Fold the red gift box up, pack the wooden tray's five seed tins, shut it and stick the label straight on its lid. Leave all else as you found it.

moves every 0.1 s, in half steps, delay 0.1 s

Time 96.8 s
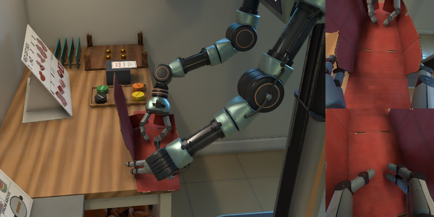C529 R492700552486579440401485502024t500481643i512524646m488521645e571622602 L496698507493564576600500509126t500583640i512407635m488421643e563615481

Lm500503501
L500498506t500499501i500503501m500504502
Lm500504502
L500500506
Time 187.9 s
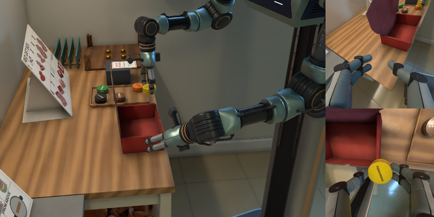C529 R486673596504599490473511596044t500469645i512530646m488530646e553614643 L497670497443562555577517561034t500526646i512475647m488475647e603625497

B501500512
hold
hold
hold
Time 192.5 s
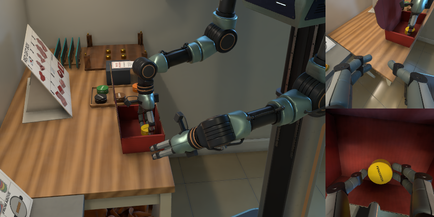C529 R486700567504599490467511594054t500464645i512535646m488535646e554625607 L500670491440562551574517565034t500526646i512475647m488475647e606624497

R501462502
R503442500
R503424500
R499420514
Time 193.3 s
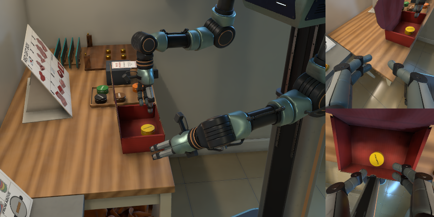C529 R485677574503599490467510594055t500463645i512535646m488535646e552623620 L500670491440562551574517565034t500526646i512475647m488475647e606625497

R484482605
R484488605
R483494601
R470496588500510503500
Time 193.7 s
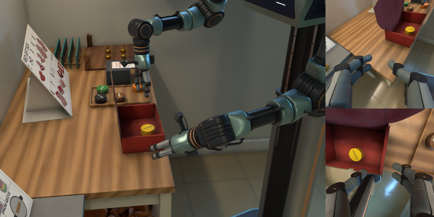C529 R481673597504599490467510594055t500463645i512535646m488535646e545609647 L500670491440562551574517565034t500526646i512475647m488475647e605624497

R451496575502526506500
R431498561505542509500
R415498545506554513500
R408498536507558515500
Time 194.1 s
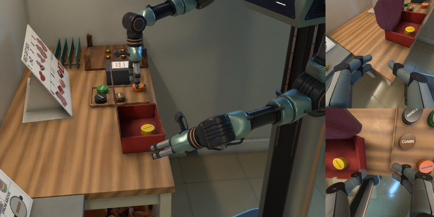C529 R470673613498600491484508598055t500463645i512535646m488535646e538598658 L500669491440562551574517565034t500526646i512475647m488475647e605624497

R405498536507558515500
R406498535507558515500
R406498535507560515500
R416508531509554514500
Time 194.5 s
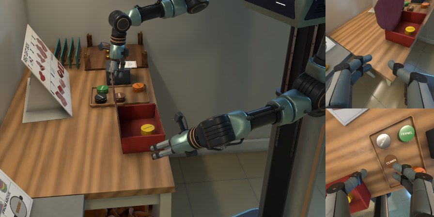C529 R449673622486599499526504596055t500463645i512535646m488535646e530601650 L500670491440562551574517565034t500526646i512475647m488475647e605624497

R434526524508542512500
R461548512505526509500
R485566504
R500560500501502502500
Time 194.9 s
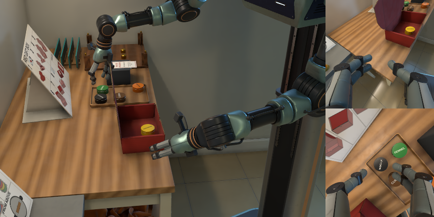C529 R434679628480598508555504583055t500463645i512535646m488535646e522605638 L500670491440562551574517565034t500526646i512475647m488475647e606624497

R506532498
hold
hold
hold
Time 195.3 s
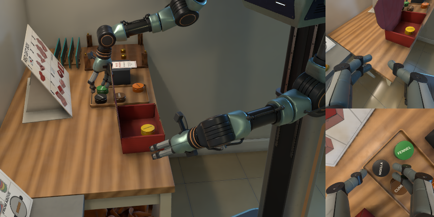C529 R434687628480598509556504583055t500463645i512535646m488535646e521607633 L500670491440562551574517565034t500526646i512475647m488475647e606625497

L502498499
hold
R503496497
hold
hold
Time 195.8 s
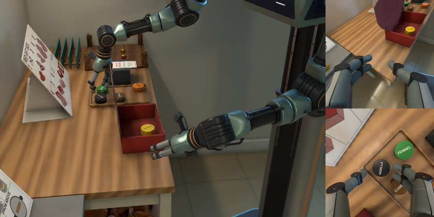C529 R434687627480598509556504583055t500463645i512535646m488535646e521608633 L500670491440562551574517565034t500526646i512475647m488475647e606624497

hold
R504516499t500494500i500506500m500506500
R505536496
R503538497t500496500
R502532499
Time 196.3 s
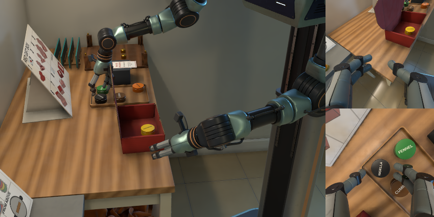C529 R434691627480598509556504583063t500459645i512539646m488539646e521608631 L500669491440562551574518565034t500526646i512475647m488475647e606625497

R503528500
R503526497
R502514499
hold
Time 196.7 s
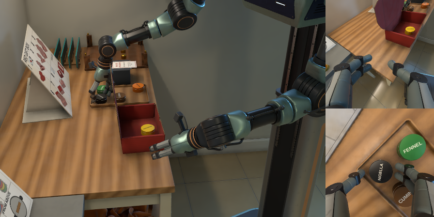C529 R434698627480598509556504583065t500458645i512541646m488541646e519609627 L500670491440562551574517565034t500526646i512475647m488475647e606624497

hold
hold
Rt500504500i500496500m500496500
Rt500512500i500488500m500488500
Rt500512500i500488500m500488500
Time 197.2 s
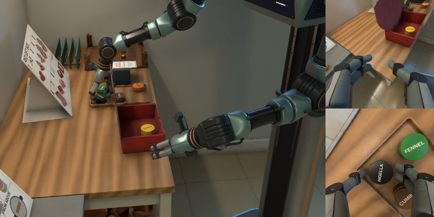C529 R434699627480598509556504583061t500460645i512539646m488539646e518609626 L500670491440562551574517565034t500526646i512475647m488475647e606624497

Rt500501500i500499500m500499500
Rt500504500i500497500m500497500
Rt500511498i500492499m500492499
Rt500518495i500486497m500486497
hold
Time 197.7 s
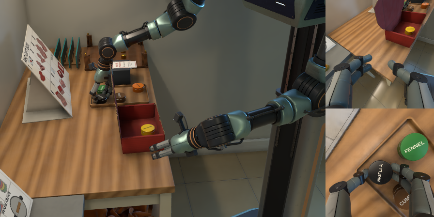C529 R434699627480598509556504583045t500469645i512531646m488531646e518609626 L500670491440562551574517565034t500526646i512475647m488475647e606624497

Rt500517495i500486497m500486497
Rt500516496
hold
R504494499
R504486499
R503466500
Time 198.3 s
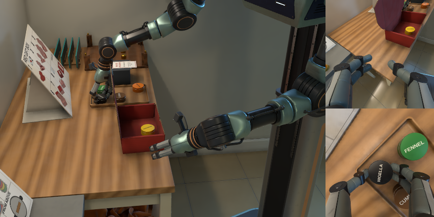C529 R434699627480598509556504583044t500470645i512530646m488530646e518609626 L500670491440562551574517565034t500526646i512475647m488475647e606624497

R501442502
R503416500
R506402498500498500500
R517414496500490500500
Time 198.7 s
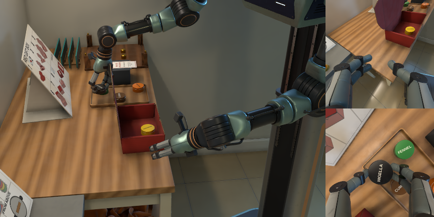C529 R434685627479597509556504583044t500470645i512530646m488530646e522608633 L500670491440562551574517565034t500526646i512475647m488475647e606625497

R531434490500478500500
R545460483499460498500
R554480480499444498500
R561492480500438500500
